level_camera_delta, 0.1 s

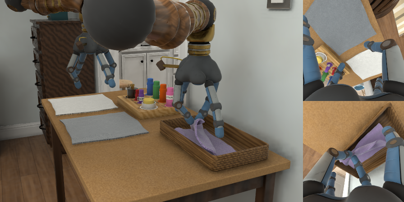R 125 303 896, 0 100 0, 93 0 37, 1, tips 0 -18 177, 116 0 177, 0 3 178, -115 0 177. L -215 265 1208, 0 100 0, -82 0 -58, 95, tips 0 57 179, 146 0 157, 0 -57 179, -144 0 159. Base. Camera 408, 0 27 96, 100 0 0

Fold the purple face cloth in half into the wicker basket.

R510501499500500500499t500510495i500500500m500481488r500500500 L500500500500500500501t500499500m500501500r497500498 B500500500
